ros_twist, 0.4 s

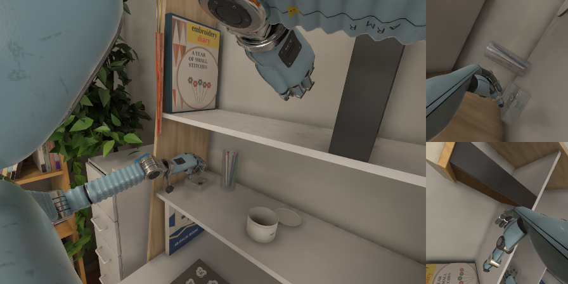R 462 10 523, 51 86 6, 79 -45 -42, 108, tips 16 23 126, 25 155 127, 7 155 127, -11 156 122, -28 156 103. L 638 392 75, 43 30 -85, -90 19 -38, 25, tips 16 -68 126, 25 -110 127, 6 -110 127, -11 -111 122, -28 -114 106. Camera 68 -189 478, 73 62 -29, 66 -75 6

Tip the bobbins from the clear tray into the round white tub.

right_twist: {linear: {x: 0.000, y: 0.000, z: 0.000}, angular: {x: 0.00, y: 0.00, z: 0.00}}
right_gripper: {position: 0.108}
right_thumb: {thumb_x: 0.000, thumb_y: 0.000, thumb_z: 0.000}
right_index: {index_x: 0.000, index_y: 0.000, index_z: 0.000}
right_middle: {middle_x: 0.000, middle_y: 0.000, middle_z: 0.000}
right_ring: {ring_x: 0.000, ring_y: 0.000, ring_z: 0.000}
right_little: {little_x: 0.000, little_y: 0.000, little_z: 0.000}
left_twist: {linear: {x: 0.009, y: 0.001, z: -0.004}, angular: {x: 0.02, y: 0.01, z: -0.01}}
left_gripper: {position: 0.025}
left_thumb: {thumb_x: 0.000, thumb_y: 0.000, thumb_z: 0.000}
left_index: {index_x: 0.000, index_y: 0.000, index_z: 0.000}
left_middle: {middle_x: 0.000, middle_y: 0.000, middle_z: 0.000}
left_ring: {ring_x: 0.000, ring_y: 0.000, ring_z: 0.000}
left_little: {little_x: 0.000, little_y: 0.000, little_z: 0.000}
